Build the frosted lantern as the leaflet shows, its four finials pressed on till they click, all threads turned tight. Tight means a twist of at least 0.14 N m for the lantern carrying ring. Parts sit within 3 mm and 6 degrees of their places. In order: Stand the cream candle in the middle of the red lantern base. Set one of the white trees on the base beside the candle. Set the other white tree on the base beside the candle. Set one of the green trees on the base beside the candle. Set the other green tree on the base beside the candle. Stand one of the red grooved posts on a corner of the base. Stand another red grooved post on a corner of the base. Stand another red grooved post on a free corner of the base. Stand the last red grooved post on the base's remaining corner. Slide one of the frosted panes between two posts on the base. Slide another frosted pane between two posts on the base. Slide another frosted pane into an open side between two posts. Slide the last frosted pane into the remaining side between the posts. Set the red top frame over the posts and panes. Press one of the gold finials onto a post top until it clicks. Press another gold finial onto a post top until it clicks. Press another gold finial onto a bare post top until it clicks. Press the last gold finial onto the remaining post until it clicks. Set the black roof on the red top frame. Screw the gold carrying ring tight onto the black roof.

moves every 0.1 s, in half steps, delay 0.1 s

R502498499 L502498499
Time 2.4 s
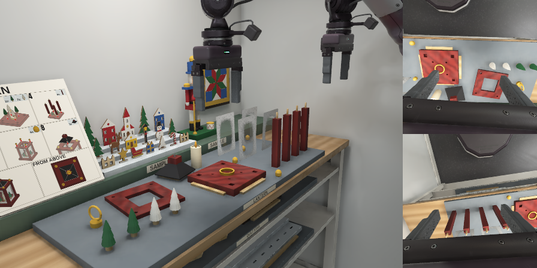C515 R598526497500600500431500428110e674450497 L510532437500600500431500427110e537456367

R502494499 L502494499
R501484498e496484501 L501484498e499484504
R501468498e496468501 L503468497e497468505
R503454497e496458499 L504454499e500458506
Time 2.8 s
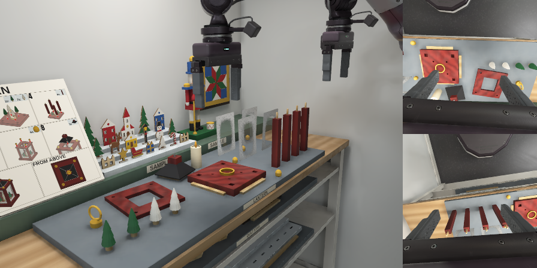C515 R598523497500600500431500428110e674447497 L510528437500600500431500427110e537452366

R504446499e497456497 L504446499e502456508
R502452499e495456497 L502450499e500458506
R502458499e494458500 L502458499e500460506
R502462499e494460502 L499462498e500460506
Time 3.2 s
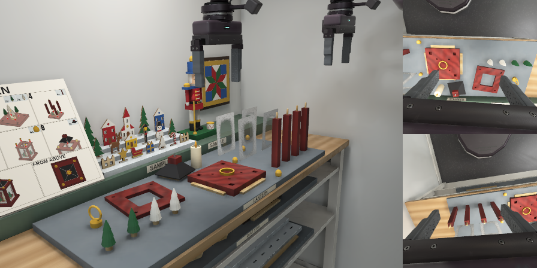C515 R598512497500600500431500428110e674437497 L510517437500600500431501427110e538442367

R501460498e494460502 L501460498e499460504
R501458498e494460502 L502458499e497460505
R502458499e494460502 L502458499e498460507
R502466499e495462504 L502464499e497462505
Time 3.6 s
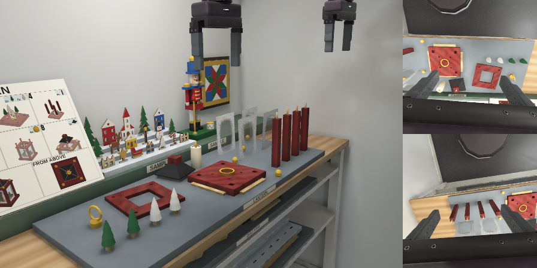C515 R598503497500600500431500428110e674428497 L510508437500600500431501427110e538433367

R502478499e495470506 L504478499e495472504
hold
L501498498
hold
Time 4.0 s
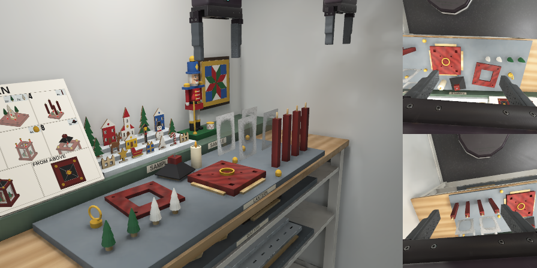C515 R598501497500600500431500428110e674424498 L510506437500600500431500427110e537430367

hold
hold
B502501500
B508505502
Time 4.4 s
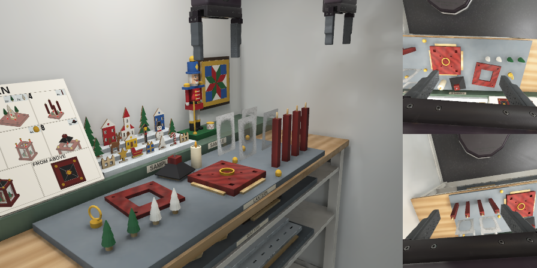C515 R598500497500600500431500428110e674424497 L510505437500600500431500427110e537430367

B518512505
B529519507
B537523508
B542526509
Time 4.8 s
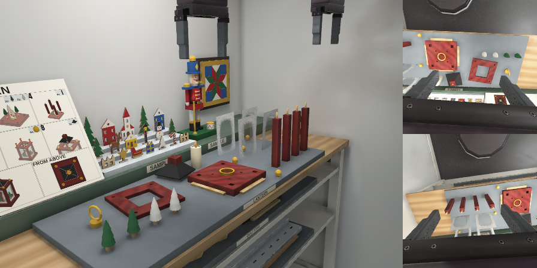C515 R583500499500600500432500426110e658424501 L496505437500600500433500426110e524430368

B543527510
B540526510
B535523509
R511496495 B527518506
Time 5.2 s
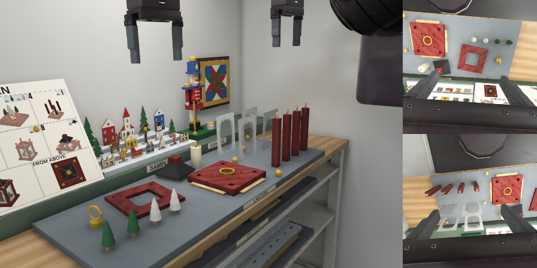C515 R558501501500600500435500424110e635424505 L473506437501600500435501424110e504429367

B518512504
B508505502
hold
hold
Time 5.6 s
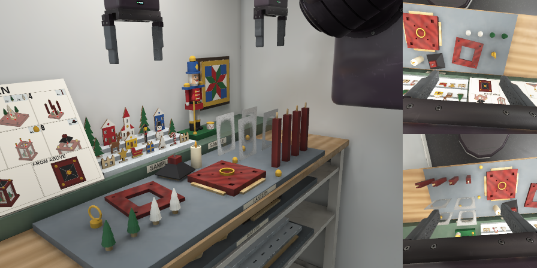C515 R552500501500600500435500424110e629424506 L467506436501600500435501424110e499429367

hold
hold
hold
hold
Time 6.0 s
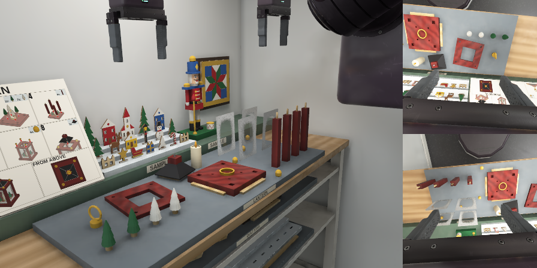C515 R552500501500600500435500424110e628424506 L468506437500600500435501424110e499430368

hold
hold
R487516500500498500460 L511518495500504500460
R465538500500494500460 L514544491500510500460
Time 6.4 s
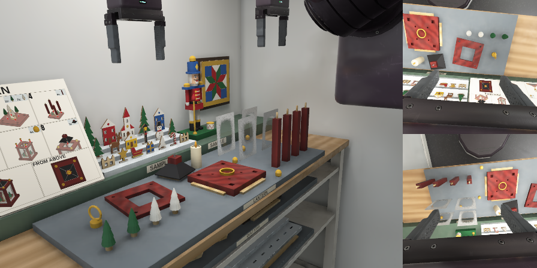C515 R551502501500600500436500423110e627424506 L469507436500600500434500424110e498430367

R442560501500492500460 L514568490500516500460
R427572500500490500500 L517582488500520500500
R420580499501490502500e405540519 L524594484500522500460
R418584500501490502460e403550517 L530600482500524500460e467548489
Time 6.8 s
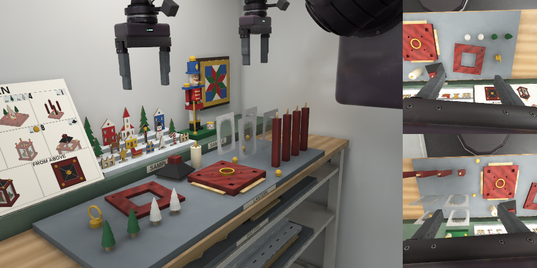C515 R535517502501600500441500419083e609430509 L472525434500600500424500434073e493437364

R418586500501488502473e401560512 L531602484502526499471e462562491
R416588501501488502500e403566503 L531604484502526501500e463566495
R415588501501488502500e405574498 L528604483501524502500e464572499
R416586501501488502500 L528602483500524500500e467578502
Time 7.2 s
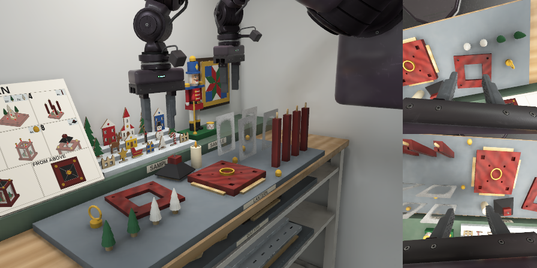C515 R517537502501600500449500414056e588444510 L479548430500600500413500450044e485451361

R416586501501488502500e411578475 L529604485500524500500e472578504
R419586502501488504500e415584468 L525602486500522500500e478572509
R434588502501490502500 L520594490500514500500e482568510
R449584503501494502500e441582466 L513582494500508500500e488566508
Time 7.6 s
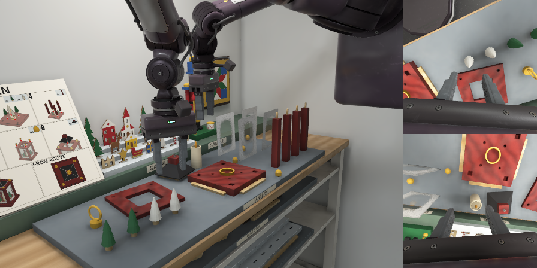C515 R499556502501600500456500410056e570460503 L483571427500600500407500464044e480468362

R471568502501496502500e464570478 L508562498e490556507
R492550502 L504542501
R500524500 L504520501
R502506501
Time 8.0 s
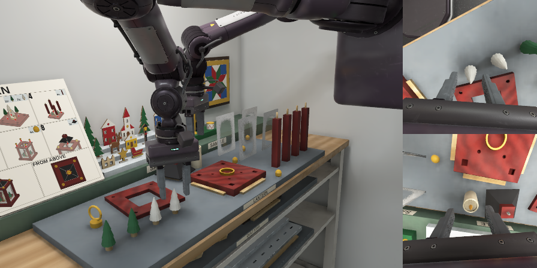C515 R495568502501600500458500409056e565470500 L484582427500600500406500466044e479476363

R504498501501500502500
R504498499
hold
hold
hold
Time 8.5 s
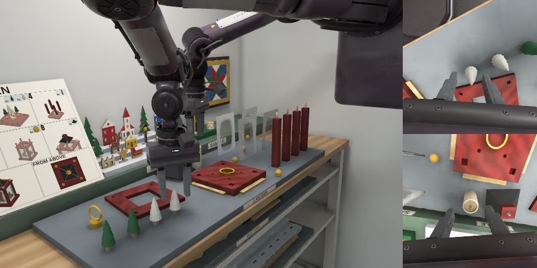C515 R494568502500600500458500409056e565470501 L484582427500600500406500466044e479476363

R506498500
R508496500 L504496501
R506496500
hold
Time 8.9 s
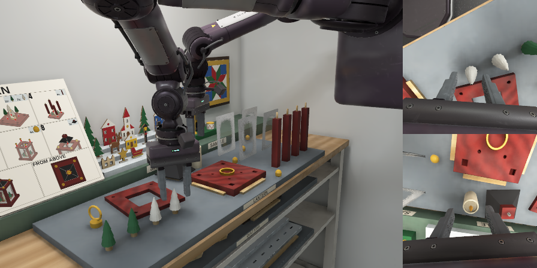C515 R495568502500600500458500409056e566470501 L484581427500600500406500466044e479476363

hold
hold
R500516500
R498534499
R499548498
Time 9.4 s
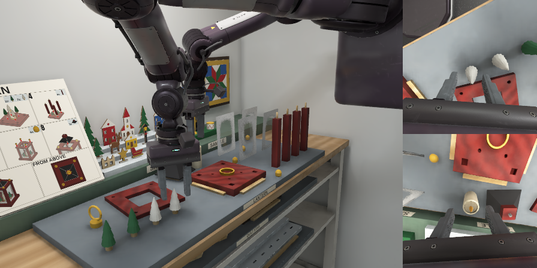C515 R494572502500600500458500409056e565473500 L484581427500600500406500466044e479476363

R502552499e488548489
R504546501e493546490
R504532499
R504516499
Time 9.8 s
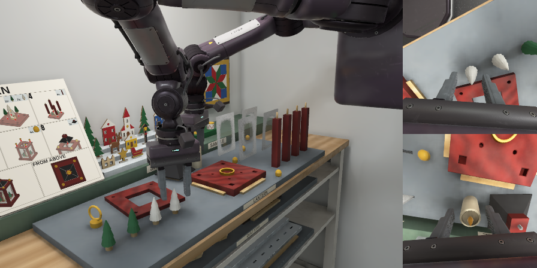C515 R494582502500600500458500409056e563481499 L484581427500600500406500466044e479476363

L504498499
hold
R504498499500500500460
R504498499500500500460
R504498499500500500460
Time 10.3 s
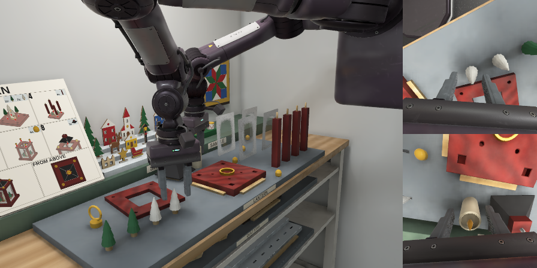C515 R494582502500600500458500409056e563481499 L484581427500600500406500466044e479476363

hold
R504498501500500500460
R504498501500500500465
R504494499
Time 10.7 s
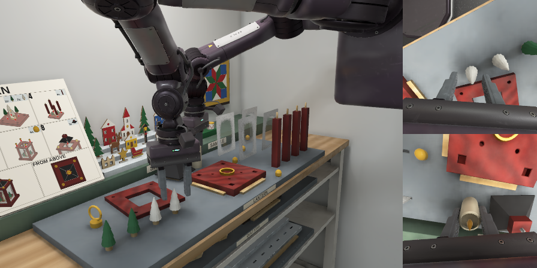C515 R494582502500600500458500409033e563481499 L484581427500600500406500466044e479476363

R504476499
R506456498
R515440487501496502500
R527436473500492500500
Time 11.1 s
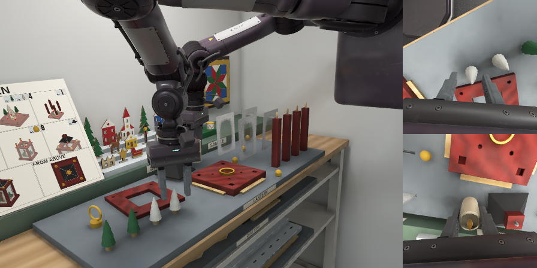C515 R495574501500600500459500409033e565476501 L484582427500600500406500466044e479476363

R545446450500486500500e527454525
R562460429500482500500e532458528
R567468419498480501500e528468523
R568474421498478499500 L502498499
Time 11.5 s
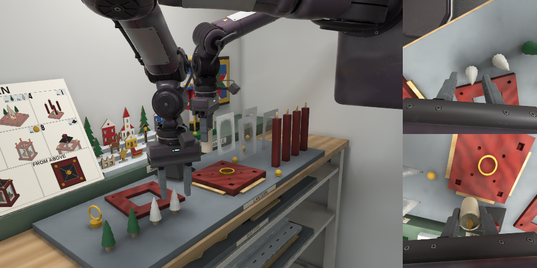C515 R506564487499600500471500404033e573466508 L484581427500600500406500466044e479476363

R560494431499480498500
R548512445500484500500
R529528466
R512532486
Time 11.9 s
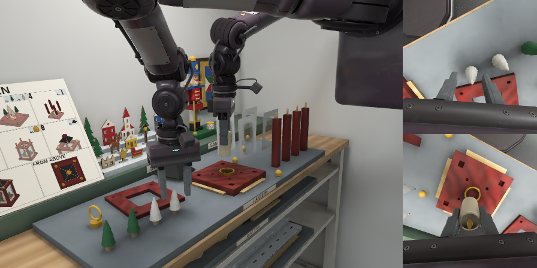C515 R516566475499600500482500402033e575466510 L484581427500600500406500466044e479476363

R505522496499498498500
R504506499
hold
hold
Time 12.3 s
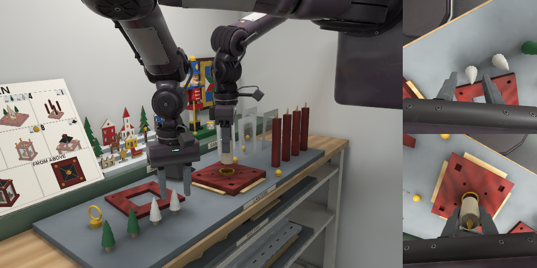C515 R517569474500600500483500401033e574468510 L484581427500600500406500466044e479476363

R502508501
R502520499
R504524499e492510494
R504520499
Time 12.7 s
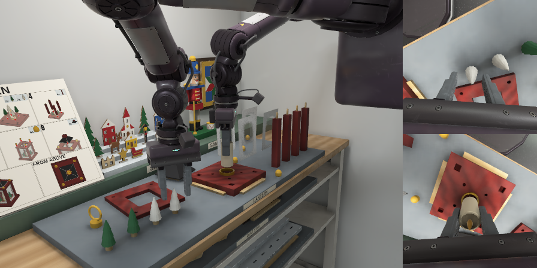C515 R517573474500600500483500402033e573470509 L484581427500600500406500466044e479476363

R502516499
R502514501501500502500
R502512499
R504512499
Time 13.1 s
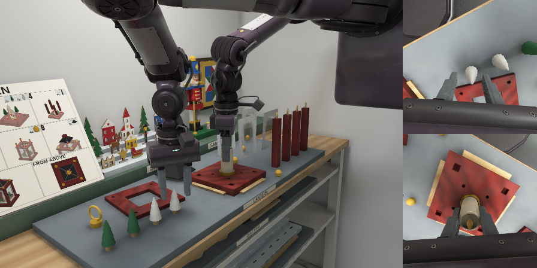C515 R517577474500600500483500402033e572472509 L484581427500600500406500466044e479476363

hold
hold
R502500499500500500523 L499518498
L498538499
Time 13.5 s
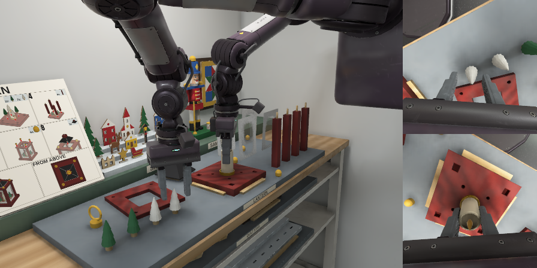C515 R517577474499600500483500402033e572472509 L484583427500600500406500465044e479476364

L499542498
L502534499501502502476
L502518501
R504498501 L502504501502500499500
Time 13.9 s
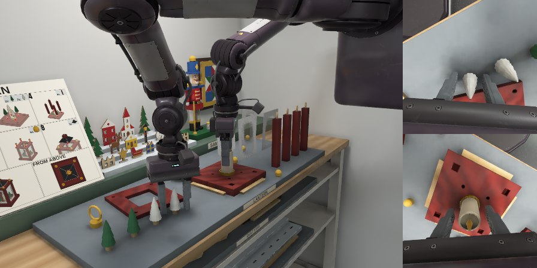C515 R517578474500600500483500402056e572472509 L483591427500600500406500466044e478480366

hold
hold
hold
hold
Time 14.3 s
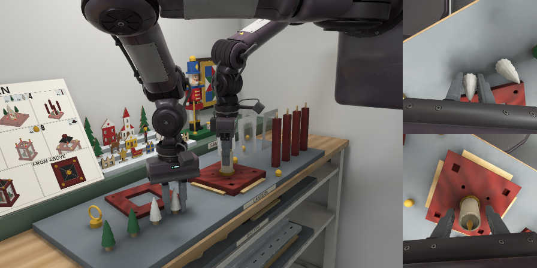C515 R517578474500600500483500402056e572472509 L483591427500600501406500466024e478480365

hold
R502494499 L502494499
R502476499 L502474499
R504452501500500500484 L504450501
R507426502500498500500 L511428507498506501500e502464499
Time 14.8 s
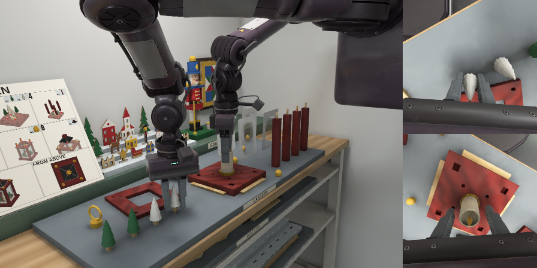C515 R517572474500600500483500401056e573469509 L483585427500600501406501466024e479478363

R513408509500494500500 L520418519498516501500e502458514
R534408527500482500500 L543426543500534500500e502464539
R554416546500468500500 L562440567500550500500e502468568
R571436560498456499500e580452536 L573452580498560501500e505472591
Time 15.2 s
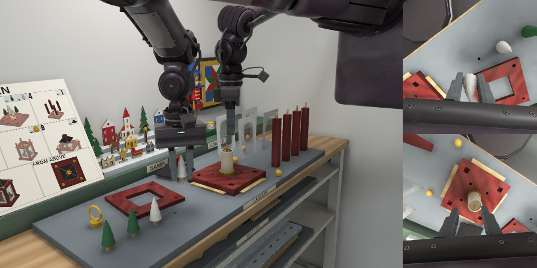C515 R523553480499600501497501400040e584457515 L492570436500600500401500490024e479469370

R582458569499450498500e589462538 L576458585500564500500e513474596
R587472574500446500500e597474535 L578462583500564500500e520474599
R589480573500444500500e600484532 L577462581500564500500e527474596
R591484572499444498500e602490525 L577462581500566500500e536474596
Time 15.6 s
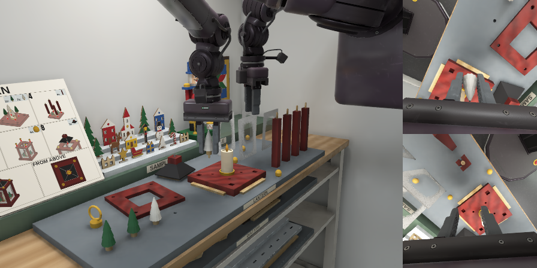C515 R541546496499600500536500407040e606451523 L508561455500600500408500538024e483463392

R589484571501446498500 L577464581500564500500e543476591
R581484565502450499500 L572472576502560499500e546480582
R570486556500454500500 L562486567502554499500
R553490542500464500500 L545518545500538500500
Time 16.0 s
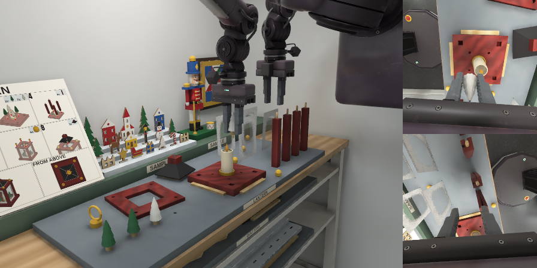C515 R559543511499600499569500427040e628451526 L524555472500600500435500576024e493459410

R536494529502476499500 L527550525500522500500
R517496514501488498500 L509574508
L500582500
R499498496 L499570496502500499500
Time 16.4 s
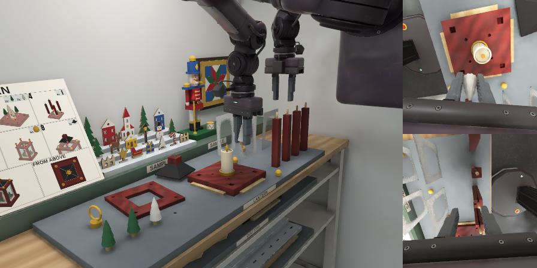C515 R564542515500600499577500436040e634452526 L527570476500600499443501582024e496467418

L499550496e504528511
L501524498e504508507
L501506498e504504505
hold
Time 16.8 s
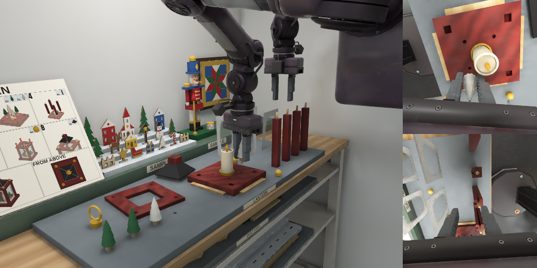C515 R564542515500600499576500435040e634452526 L527577476500600500443500582024e497471419

hold
hold
hold
R499498496 L501498496
L498498494
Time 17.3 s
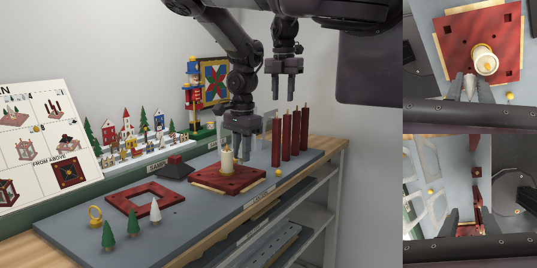C515 R564542515500600499576500435040e634452526 L527577475500600500443500582024e496471419

R497496497
hold
hold
hold
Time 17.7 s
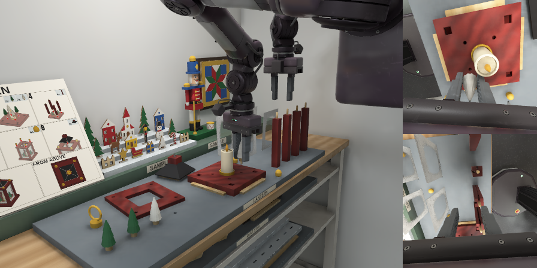C515 R563542515500600499576500435040e633452526 L527577475500600500443500582024e496471419

L501510498
L499522498
R501500496 L499526496
L499522496
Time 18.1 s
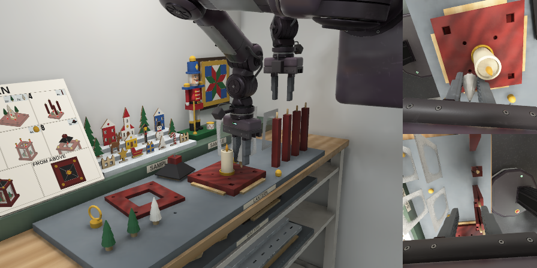C515 R563542515500600499576500435040e634452526 L527581475500600500443500582024e496473420

L499518498
L501516498
L501514498
L499512498
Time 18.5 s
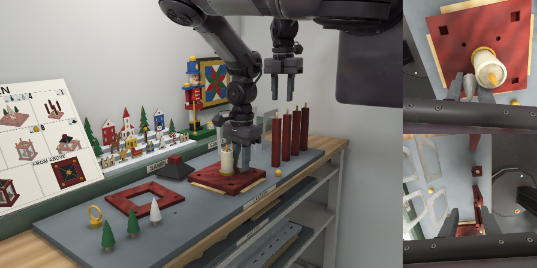C515 R563542515500600499576500435040e634452526 L527585475500600500443500582024e497476420

L499508496
hold
hold
L501502496500500500514
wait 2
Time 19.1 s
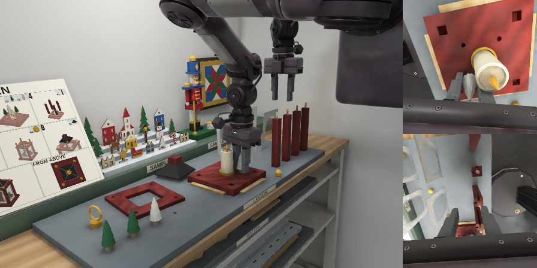C515 R563542515500600499576500435040e633452526 L527586475500600500443500582024e497476420

hold
hold
hold
L499486498
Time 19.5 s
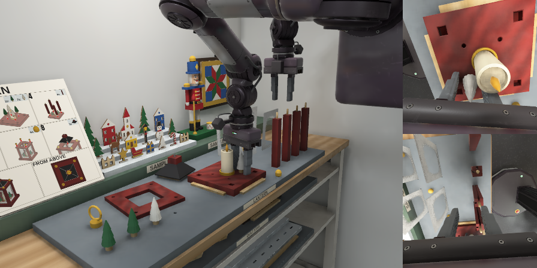C515 R563542515500600499576500435040e634452526 L527586475500600500443500582038e497477420

L499464498
L499438498
L501414498e498448486
L498406492500498500506e498438480
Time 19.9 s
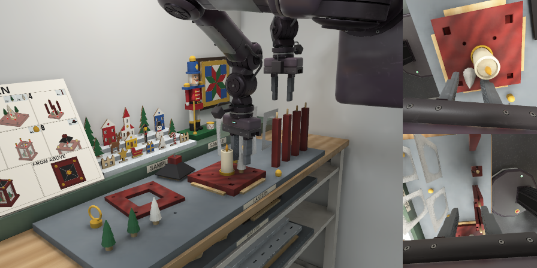C515 R563542515500600499576500435040e634452526 L527574475500600500443500582038e496469418

L490410486500494500500e494448473
L474430470500486500500
L452456446500474500500
L435482426500464500500
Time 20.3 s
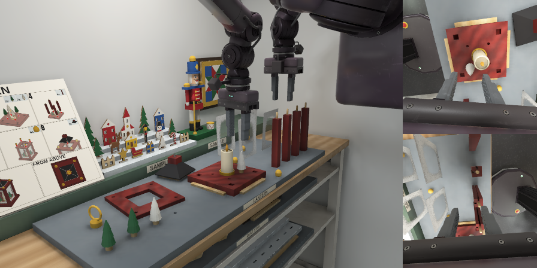C515 R564542515500600499576500435040e634452526 L521558469499600500434499575044e491460407

L425500414500458500500
L424508410500456500500e462506405
L424512410500456500500e471506404
L423510413500456500500
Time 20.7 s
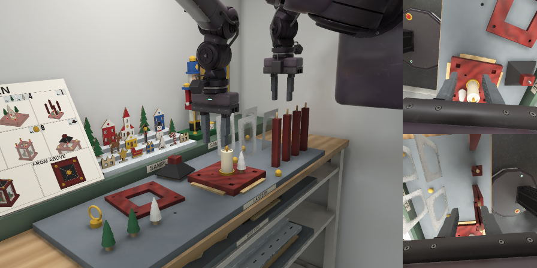C515 R563542515500600499576500435040e634452526 L504560450500600501413499549044e482461385

L425510412500456500500
L424512410498456501500
L422512411498458501500e500514406
L425516414500458500500e507516414
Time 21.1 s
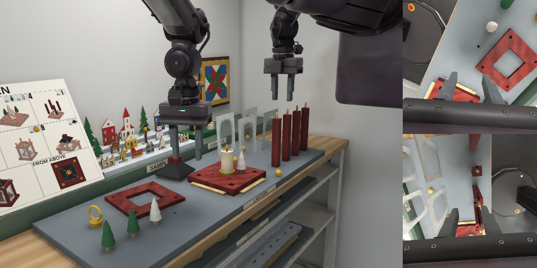C515 R563542515500600499576500435040e634452526 L487562430500600500402500518044e480465362

L429522419500458500500e509522422
R502498499 L442538434500466500500e508524450
L464562457498480501500
L483580480498490501500e492540509
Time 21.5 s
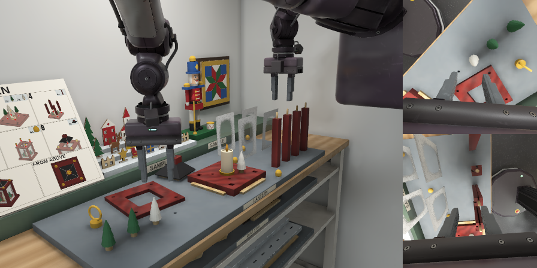C515 R563542514500600500576500435040e634452526 L474571416501600500400501493044e482470350

L496588493e490552516
L502580499501500502500e491552513
L502560501e493538512
L502536499
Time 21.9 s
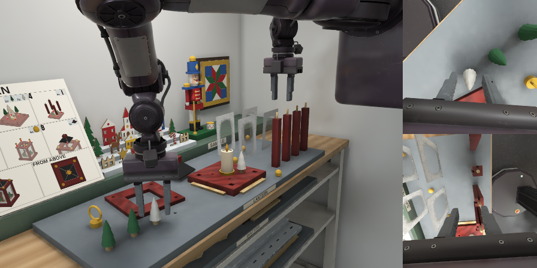C515 R563542515500600500576500435040e634452526 L474589415500600500400500491044e480481353

hold
L502500499
hold
hold
L502498499
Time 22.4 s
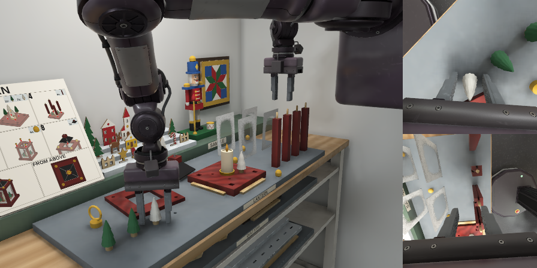C515 R563542515500600500576500435040e634452526 L474591415500600500400500491044e480482353

hold
L502498501
hold
L502498501
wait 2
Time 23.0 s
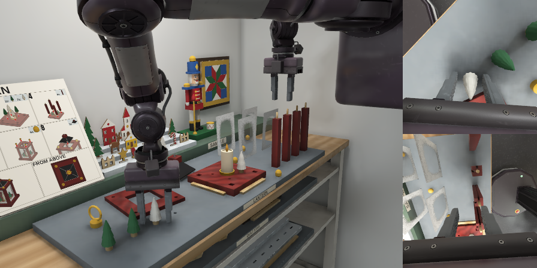C515 R563542515500600500576500435040e634452526 L474591416500600500400500491044e480482354

L501498498
L501498496500500500476
L501498496
hold
hold
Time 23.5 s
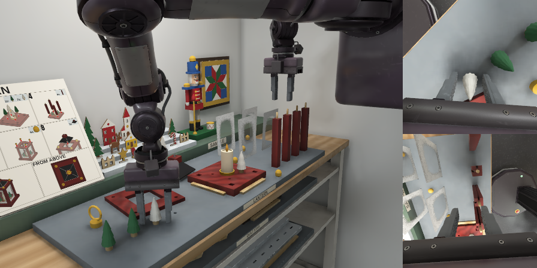C515 R563542515500600500576500435040e634452526 L474590415500600500400500491044e480482353

hold
hold
hold
hold
